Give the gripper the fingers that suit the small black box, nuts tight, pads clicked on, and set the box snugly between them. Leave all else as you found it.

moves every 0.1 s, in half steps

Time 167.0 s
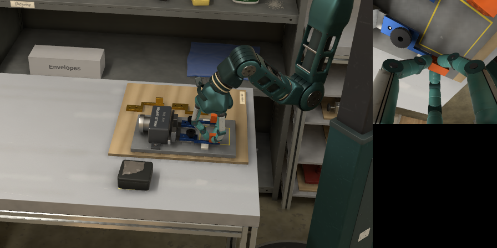C534 R525743594501600500600499492011t500487651i512507652m488507651e589722620

R500498500i481492489m519491489
R500498500i481493489m519491489
Ri481493489m519491488
R500498500i481493489m519491488
Ri481493489m519491488
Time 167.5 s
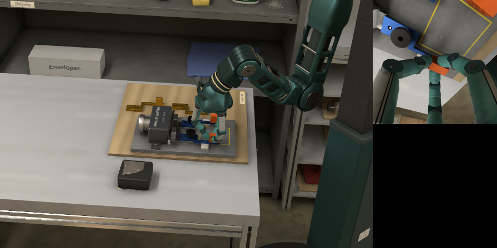C534 R525742594502600500600498492013t500486652i513507652m487507652e588722620

Rt500509495i484494491m515493491
Rt500504498i494498497m506497497
Rt500499500i501500500m499500500
Rt500499500
Rt500498500i501501500m499501500
Rt500498500i501501500m499501500
Rt500497500i502501500m497501500
hold
Ri502501500
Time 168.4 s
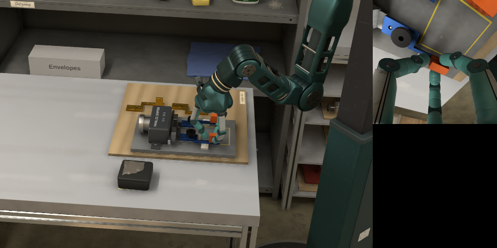C534 R525742594502600500600498492020t500482652i516509652m484509652e588722620

Rt500498500i502501500
Ri502501500
Rm499501500
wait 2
R501488502t500494500i505503500m495503500
R500478500t500489500i510506500m490506500
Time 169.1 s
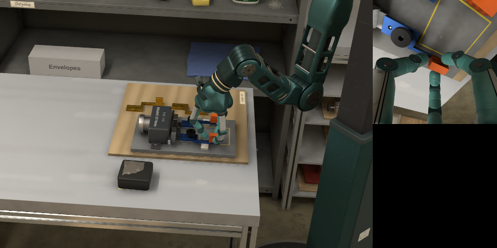C534 R525742594502600500600498492026t500479652i518511652m481511652e588722620

R490472495t500484500i514508500m486508500
R480470487t500483500i515509500m485509500
R468472478t500482500i516509500m484509500
R459476471t500482500i516509500m484509500
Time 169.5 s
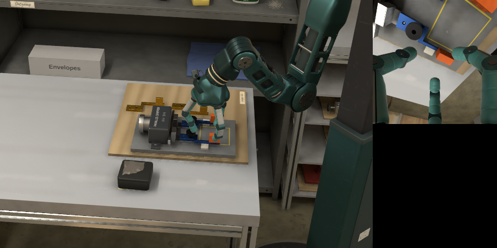C534 R521736592502600500600498492066t500458652i535520653m465520652e581720616

R447484464t500482500i516509500m484509500
R439492458t500483500i516509500m484509500
R434496454499498503500
R434498454
